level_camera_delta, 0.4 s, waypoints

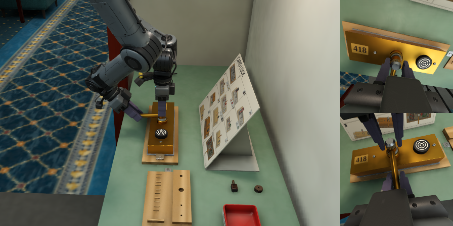R -106 764 1159, 71 71 -2, -3 0 -100, 21. L -15 737 1157, 0 100 0, 0 0 -100, 33. Base. Camera 849, 1 54 84, 100 -2 0

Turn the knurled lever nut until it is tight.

R500500500500500500500 L500500500500405499500 B500500500
